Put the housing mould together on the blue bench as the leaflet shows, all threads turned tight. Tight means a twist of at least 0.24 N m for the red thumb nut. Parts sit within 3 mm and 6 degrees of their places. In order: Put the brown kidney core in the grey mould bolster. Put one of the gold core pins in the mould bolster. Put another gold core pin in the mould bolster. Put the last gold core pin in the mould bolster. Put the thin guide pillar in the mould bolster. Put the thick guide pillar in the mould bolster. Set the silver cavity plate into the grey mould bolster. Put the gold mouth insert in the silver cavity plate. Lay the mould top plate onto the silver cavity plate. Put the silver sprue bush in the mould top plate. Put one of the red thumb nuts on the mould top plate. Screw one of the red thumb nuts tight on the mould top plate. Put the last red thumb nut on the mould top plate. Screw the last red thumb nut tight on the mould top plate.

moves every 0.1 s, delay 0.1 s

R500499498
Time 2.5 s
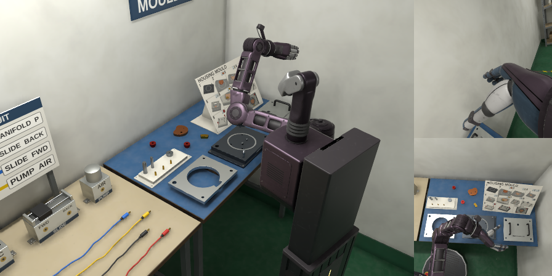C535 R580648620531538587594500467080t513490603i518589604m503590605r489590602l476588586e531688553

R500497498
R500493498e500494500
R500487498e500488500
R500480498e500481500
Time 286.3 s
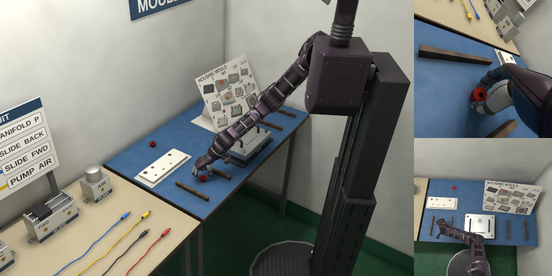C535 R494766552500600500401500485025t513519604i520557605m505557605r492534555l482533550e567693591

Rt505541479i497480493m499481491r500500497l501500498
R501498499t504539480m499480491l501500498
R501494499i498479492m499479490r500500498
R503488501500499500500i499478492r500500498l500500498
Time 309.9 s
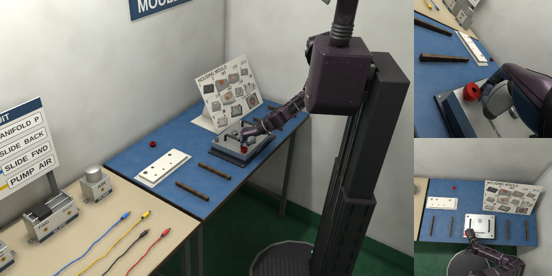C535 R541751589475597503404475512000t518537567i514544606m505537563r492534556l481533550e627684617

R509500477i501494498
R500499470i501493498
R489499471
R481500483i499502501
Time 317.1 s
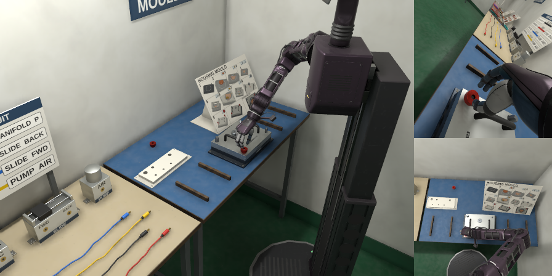C535 R541744584497600499431498427029t513520604i519561605m505562604r492534555l482533549e589658640

R499505498501491498500
R500506498t500499500
R501506498500499499500
R501507498
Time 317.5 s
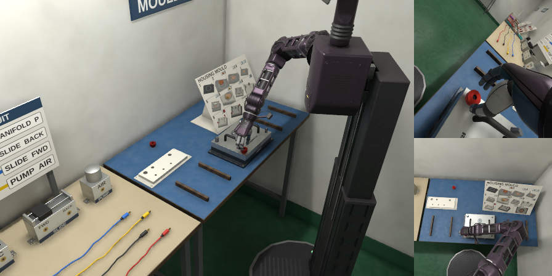C535 R540746584500600500440500420038t513514605i520565605m505565605r492534555l482533550e584657639

R500508499
R500509499
R500509499
R501507499
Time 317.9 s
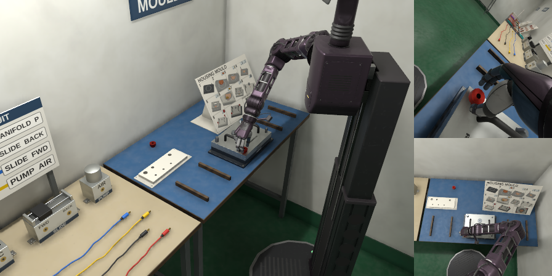C535 R540750584501600500440500420038t513514605i520565605m505565605r492534555l482533550e583659638

R500505499
R500502499
hold
hold
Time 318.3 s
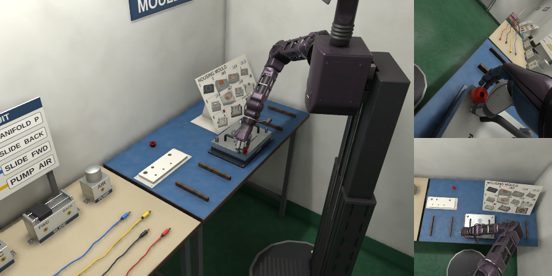C535 R540751584501600500440500420038t513514605i520565605m505565605r492534555l482533550e583660638

hold
hold
R501499499
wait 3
Rt500505500i500496500m500495500
hold
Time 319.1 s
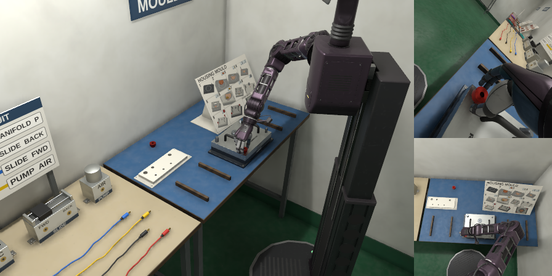C535 R541751584501600500440500420037t513514605i520564605m505564605r492534555l482533550e583660638

R499500499t500505500i500496500m500495500
Rt500505500i500496500m500495500
Rt500504500i500496500m500495500
Rt500499500m500495500
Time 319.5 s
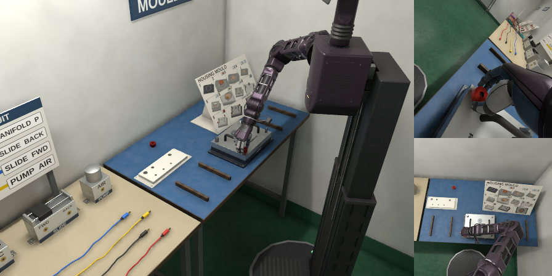C535 R540751584501600500440500420026t513519605i520558605m505558606r492534555l482533550e583659638

Ri500496501m501500500
Rt500507499i500499500m500497499
Rt502525492i499492497m500489495r500500498l501500498
Rt504538483i498485494m499482492
Rt504537483i498484494m499482491r500500497
R500499499i498483494m499481491l501500498
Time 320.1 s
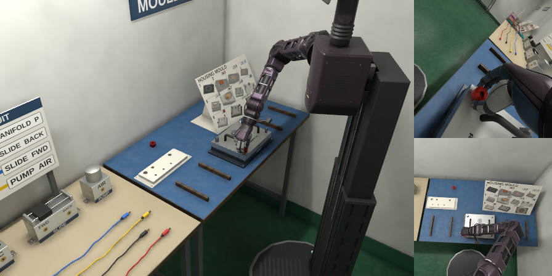C535 R540751584501600500440500420022t514522604i520557605m505557605r492534554l482533548e583660638

Rt503536483i498482494m500480491r500500498
Rt503536482r500500498l500500498
Ri498483494r500500498l500500498
R500499498500504500500
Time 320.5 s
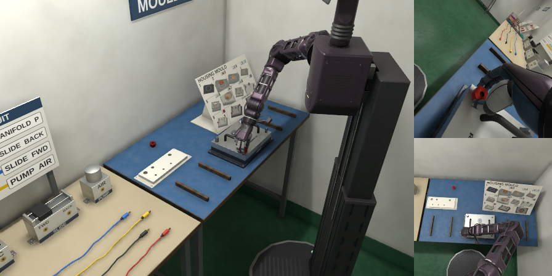C535 R540751584501600500440500420022t514522604i520556605m505557605r492534552l483533547e583659638

R500499498500511500500r500500498l500501498
R500499498500521500500t504538480i497482493m498479490r500500498e532519498
R500500498501531500500t505540479i497482493m498478489
R499499498501538501500r500501498l500501499
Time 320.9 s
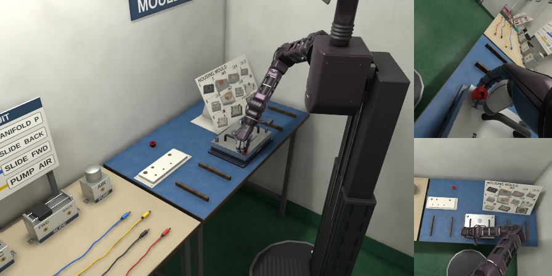C535 R541751583501600500425501434020t514522604i520555605m500556605r492534549l482534544e594667636

R499499500501541501500t502536482i498484494m503481491
R499499499501543501500t504540478i497482493m496478489l500501499e532529479
R499499500501543501500i497483493r500501499
R499500500500542501500
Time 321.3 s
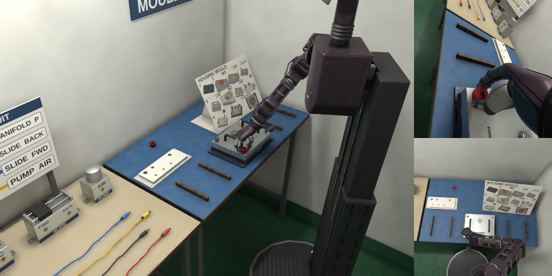C535 R540751584501600501401501486021t512522604i521555604m510557605r492535547l482535543e608679628

R500500500500542500500t507540478
R500499500501539500500
R500499500501531500500t509540478i496484494m494476488r499501500e505521472
R500499500501521500500t508536483i496487495m494478490
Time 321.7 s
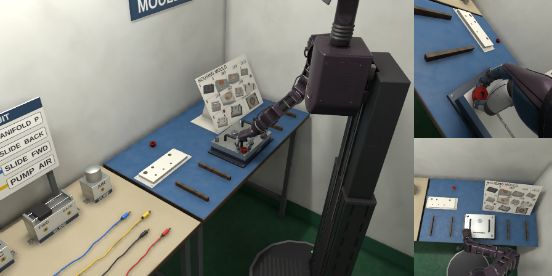C535 R540751583500600500409500541021t511522604i522554604m510558605r492535547l482535543e613690615

Rt507532486i496488496m497481491
Rt504535483i497485495m501482491
R501499499500500500500t502538480i498482493m501481490
Rt501540478i498481492m500480489
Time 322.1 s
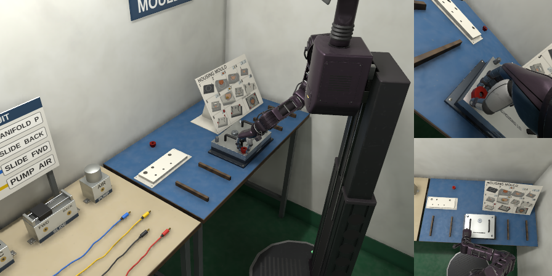C535 R540751584500600500415500553021t518522604i520556605m504555605r491536547l482535543e613692612

R500499499t500539479m501480490
Rt499526490i498488496m504488495
Rt500504499i499498500m503498499
Rt500498500i499502500m501503501
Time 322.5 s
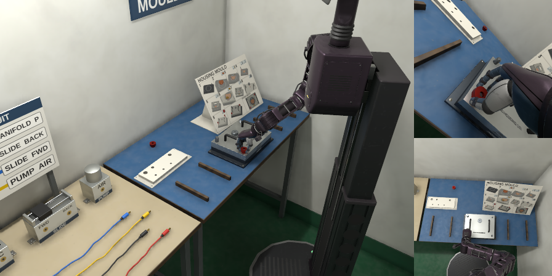C535 R540751584500600500415500553019t519522604i521556605m500554604r491536547l482535543e613692612

Rt499497500i500504500m500505500
Rt498492500i500508500m500509500r500499501l500500501
Rt495490500i500510500m502510500r500500503
Rt495493500i499505500m503506500r500499503l500498504
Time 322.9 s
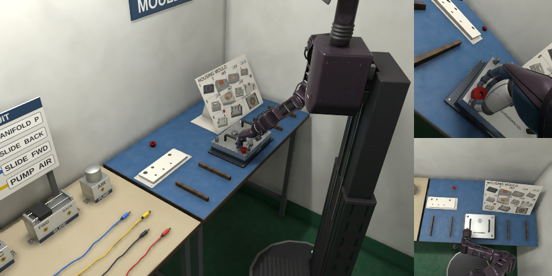C535 R540751584500600500415500553033t518516604i521562605m502561605r491535548l482535543e613692612

Rt496498500r501497504l500499503
R500500499500497499500r500499505l501499504
R500500499500490499500m501500500l501499503
R499500499500479500500t499501500r500501503
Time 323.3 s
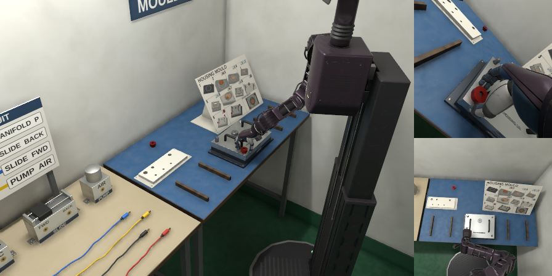C535 R540751584501600500414501551041t514512604i520566605m505565605r492534553l482533547e613691614

R499500499500468500500
R500500499500460500500l500500501
R500500499499456500500
R500500499499456500500e477465534
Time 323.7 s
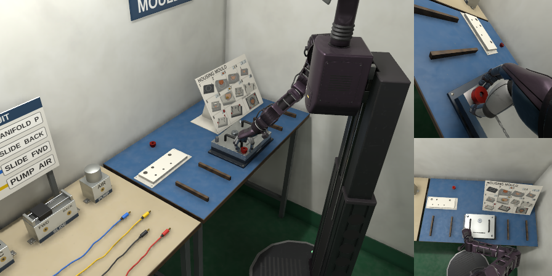C535 R540751584501600501400500506040t513513604i520566605m505565605r492534555l482533549e609681626

R499499499499456500500
R499499500499460500500
R499499500499468500500
R500499500500479500500
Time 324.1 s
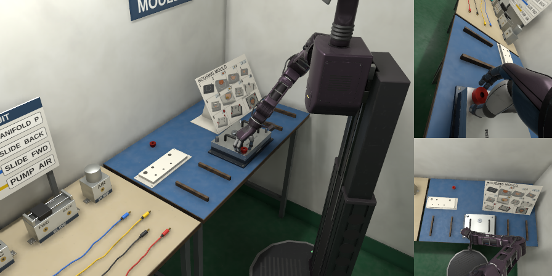C535 R540751584500600501413500450040t513513604i520566605m505565605r492534555l482533550e598669635

R500499500500489500500
hold
hold
hold
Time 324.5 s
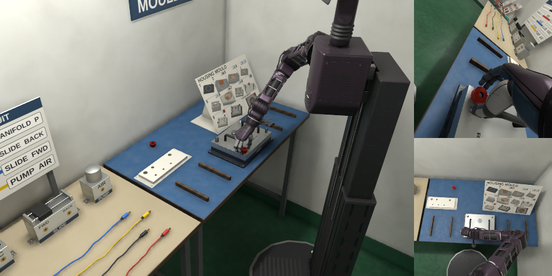C535 R540751584500600500421500438040t513513604i520566605m505565605r492534555l482533550e595667636

Rt500505500i500495500m500495500
R500500500
Rt500505500m500495500
Rt500504500i500496500m500495500
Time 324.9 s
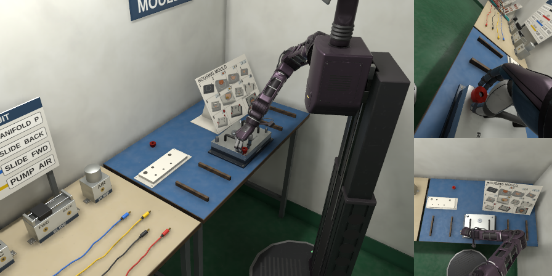C535 R540751584500600500421500438031t513517604i520561605m505561605r492534555l482533550e595667637

Rt500504500i500496500m500495500
Rt500504500i500496500m500495500
Rt499500500i500501500m500499500
Rt501513497i499495499m500494498r500500499
Rt503529489i498487496m499486494r500500498l500500498
Rt505541479i498479492m499479489l501500498
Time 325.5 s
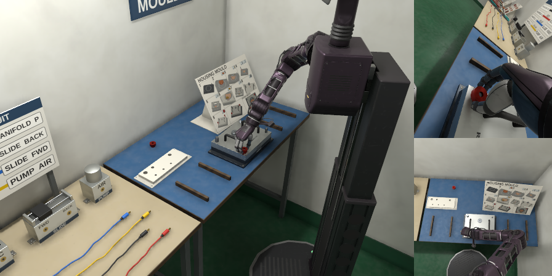C535 R540751584500600500421500438025t513521604i520559605m505558606r492534555l482533550e595667637

R500500499t505539480r500500498
Ri497479493m500478490r500500498l501501498
Rm500478489r500500498
Rt504539479i497480493r500500498l500500498
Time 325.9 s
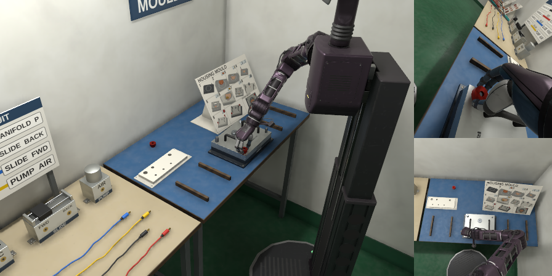C535 R540751584500600500421500438022t514522604i520557605m507557605r492534552l483533547e595667637

hold
R500500499500504500500r500500498l500500498
R500500499500513499500
R500500499500520499500
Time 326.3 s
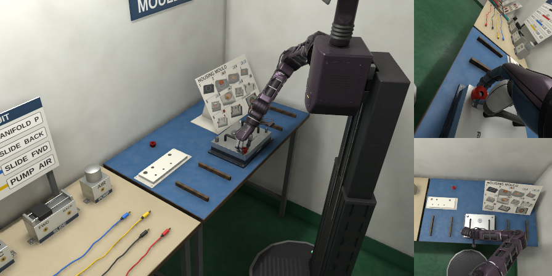C535 R540751584500600500419500441022t513522604i521556605m507557605r492534550l482533545e597668636

R500500499500524500500t505539479r500501498l500501499
R500500499500521501500
R500500499500512501500
R500500499500504500500
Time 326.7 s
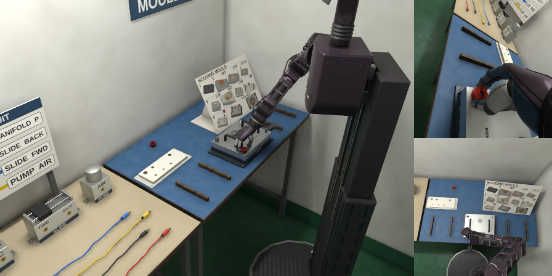C535 R540751584500600500405500468022t512522604i521556605m507558605r492535548l482534544e604674632

Rt506539479r499501499l500501499
hold
R500500499500502500500
R500500499500507500500
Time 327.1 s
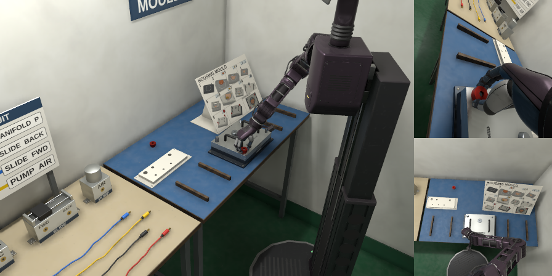C535 R540751584500600500405500469022t513522604i521556605m507557605r491536547l482535543e604674632

R500500499501514500500
R500500499501523500500
R500500499500526500500
R500500499500522500500
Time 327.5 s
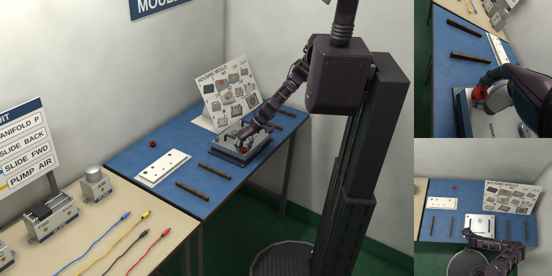C535 R540751584500600500400500493022t513522604i521556605m507557605r491536547l482535543e609680627

R500500499500515500500t507539478e505509491
hold
hold
R500500499
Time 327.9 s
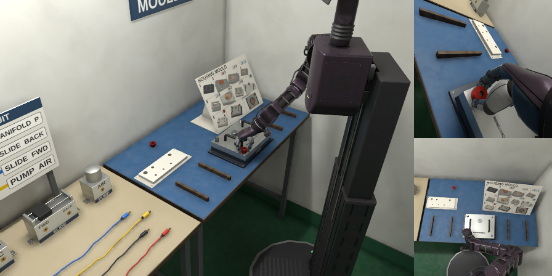C535 R540751584500600499401500510022t514522604i521556605m507557605r491536547l482535543e610683624

hold
R500500499501502500500
R500500499501507500500
R500500499500514500500
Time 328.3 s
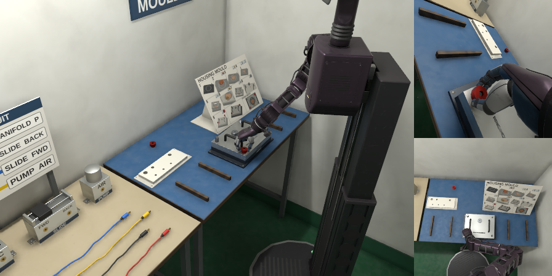C535 R540751584500600500401500512022t515522604i521557605m507557605r491536547l482535543e611684623

R500500499500523500500
R500500499500526500500
R500500499500522500500
R499500499500515500500
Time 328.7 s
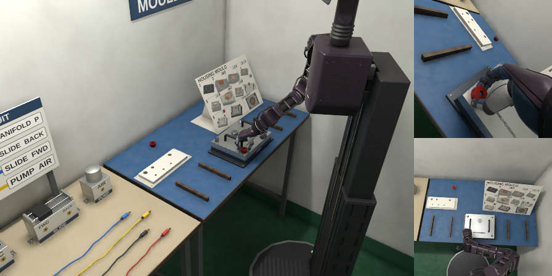C535 R541751584500600499409500541022t515522604i521557605m507557605r491536547l482535543e614690615

R499500499501508500500
hold
hold
hold
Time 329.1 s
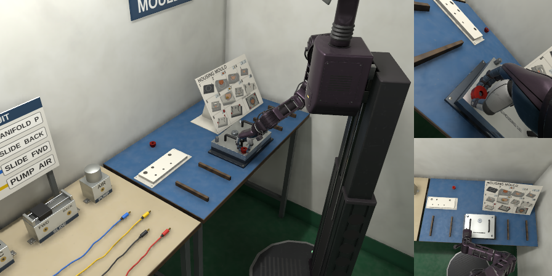C535 R541751584500600500413500550022t515522604i521557605m507557605r491536547l482535543e614692612

hold
hold
R498500499
Rt504539479
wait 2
Rt502526490i498488496m498486495
Rt500505499i500498499m500497499
Rt500498500i500502500m500502500
Rt500497500i500504500m501504500
Rt500492500i500508501m500508500r500499501l500499501
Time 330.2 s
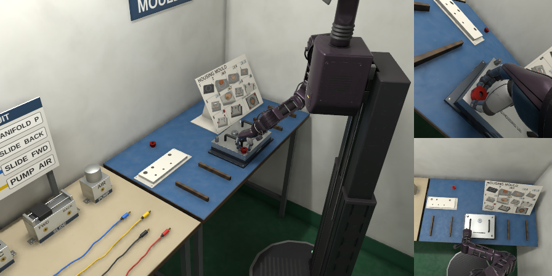C535 R540751584500600500413500550027t515519604i521559605m507559605r491536547l482535543e614692612

Rt499491500i499509501m500509500r500499504l500500502
Rt499494500i499505500m499505500r500499503l500499503
Rt498499500m499501500r500499506l501498503
R500500499500496500500m499499500l501498504
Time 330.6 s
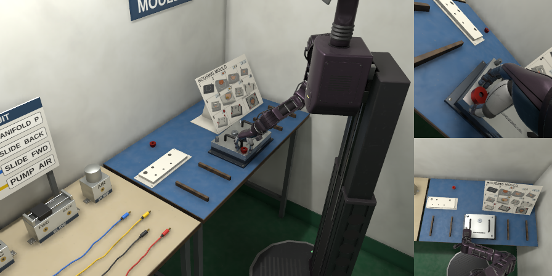C535 R540751584500600500413500550042t514511604i520566605m506566605r491534551l482534546e614692612

R500500499500487500500l500500503
R500500499500475500500r500500502l500500502e493480527
R499500500500462500500l500500501
R500500500499453499500
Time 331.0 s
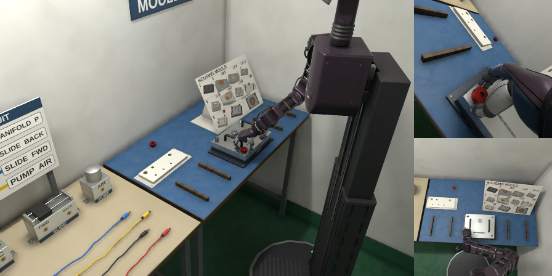C535 R540751584500600501402500520041t513512604i520566605m506566605r491534555l482533549e611685622

R500500500499450499500l501500501
R500500499499449499500
R500500499499451500500
R500499500499455500500
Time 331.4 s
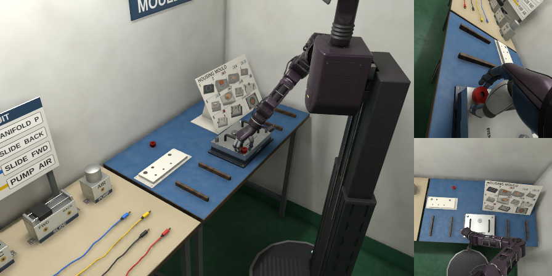C535 R540752583501600500413501451041t513512604i520566605m506566605r491534555l482533550e599671634

R499498500499463500500
R499498501499473500500
R499499501500485500500
hold
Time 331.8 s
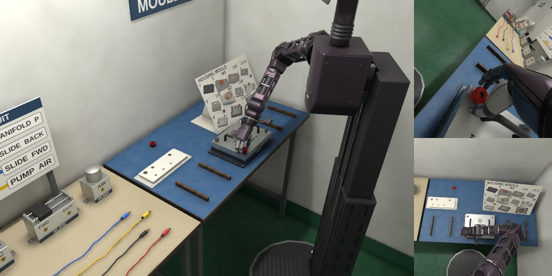C535 R540751584500600500439500421041t513512604i520566605m506566605r491534555l482533550e584660638

hold
hold
R501500499
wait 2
R501499498500499500500
